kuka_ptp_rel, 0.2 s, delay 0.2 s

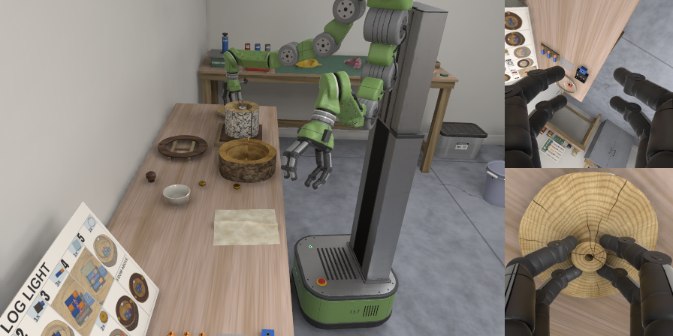R joints 32 27 29 30 147 104 -5, 539 -482 41, 0 0 -100, -51 86 0, 22, tips 18 -19 147, 18 19 147, -18 16 146, -18 -16 146. L joints 53 -9 53 82 145 110 107, 406 620 252, 36 46 -81, -87 -14 -47, 51, tips 18 33 147, 18 -33 147, -18 -33 147, -18 33 147. Torso joints 828. Base. Camera 624 1519 779, -9 -87 -48, -100 8 3

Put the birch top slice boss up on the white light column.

R: PTP_REL {A1 -0.01, A2 -1.17, A3 2.06, A4 0.67, A5 -1.00, A6 2.12, A7 -0.99}
R: GRIP(4.5)
R: SET_thumb({thumb_x 0.1, thumb_y 1.4, thumb_z -1.0})
R: SET_index({index_x 0.0, index_y -2.9, index_z -1.0})
R: SET_middle({middle_x 0.0, middle_y -1.2, middle_z -0.1})
R: SET_ring({ring_x 0.0, ring_y 1.6, ring_z -0.1})
L: PTP_REL {A1 0.08, A2 -0.03, A3 0.00, A4 0.03, A5 0.07, A6 0.00, A7 -0.05}
L: GRIP(51.0)
